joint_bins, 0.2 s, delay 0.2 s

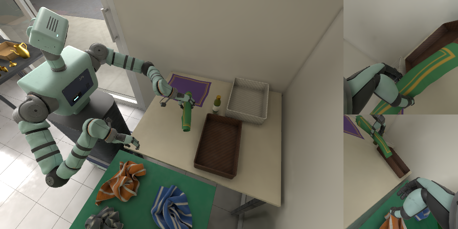R joints 46 42 -23 129 68 -115 80, 515 -150 132, 13 3 -99, 97 21 14, 31, tips 13 17 104, 17 61 106, 3 61 105. L joints 65 38 -38 91 42 -99 93, 689 183 123, 29 9 -95, -91 -27 -30, 40, tips 12 -8 105, 18 -60 106, 4 -61 105. Torso joints 157. Base. Camera 871 -389 838, -28 54 -79, 92 38 -7

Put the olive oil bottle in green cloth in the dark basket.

142 135 132 135 149 112 145 98 128 128 128 128 128 128 128 128 128 133 130 136 138 136 112 130 79 128 128 128 128 128 128 128 128 128 116 128 128 128
